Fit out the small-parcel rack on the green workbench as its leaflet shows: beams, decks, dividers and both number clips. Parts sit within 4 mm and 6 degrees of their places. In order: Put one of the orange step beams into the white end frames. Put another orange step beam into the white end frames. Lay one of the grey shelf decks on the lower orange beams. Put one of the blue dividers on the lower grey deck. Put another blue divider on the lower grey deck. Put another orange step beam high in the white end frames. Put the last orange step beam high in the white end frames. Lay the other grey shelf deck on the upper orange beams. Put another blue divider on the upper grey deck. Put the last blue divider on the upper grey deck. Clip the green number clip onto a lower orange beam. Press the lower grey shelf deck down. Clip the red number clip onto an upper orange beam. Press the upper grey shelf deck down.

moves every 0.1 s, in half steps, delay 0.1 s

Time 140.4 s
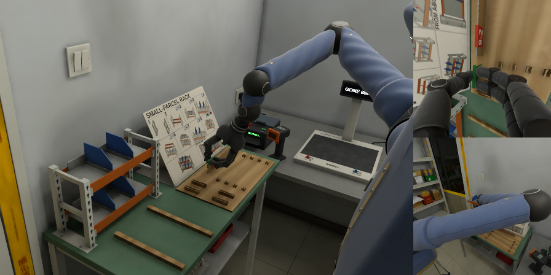C526 R514673543462590522578544455002t500473680i515497668m485497667e614555592

R445496385502500507500e362476450
R444496387502500507500e366480443
R442498388503500505500e363484432
R435502392502500507500e365490422
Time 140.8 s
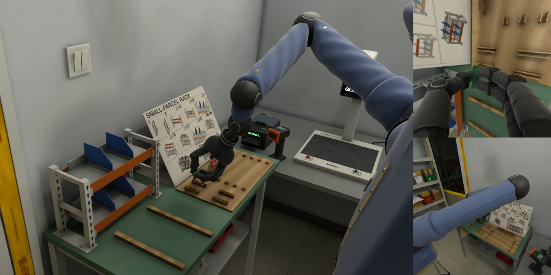C526 R503672521458588524576548456002t500473680i515497668m485497667e590550582

R427506397504500507500e370498417
R422510402504498507500e381504416
R417512406504498509500
R414512410504500509500
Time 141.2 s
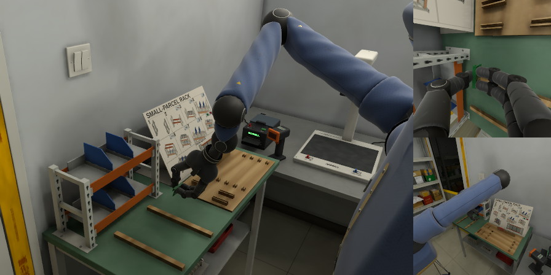C526 R484674497454585527573553458002t500473680i515497668m485497667e554548558

R413514422504500509500e409494403
R411512438504500509500e427478405
R414508466504498507500e453498441
R421506494e478520480
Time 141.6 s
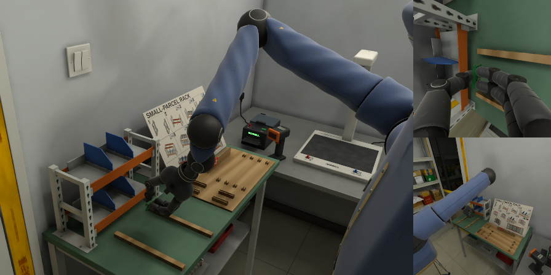C526 R467677483450581530570558459002t500473680i515497668m485497667e540546542

R437504513e495536511
R456502518e504540526
R476498514e505526520
R491496504e502512509
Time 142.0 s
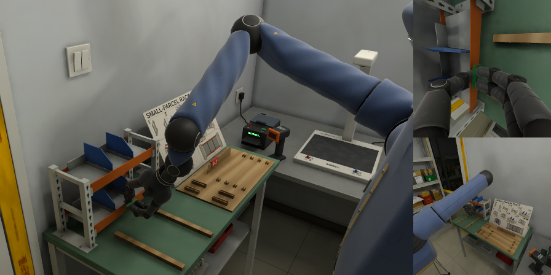C526 R453679484449581530570559460002t500473680i515497668m485497667e537551540

hold
R500498498500500502500
hold
hold
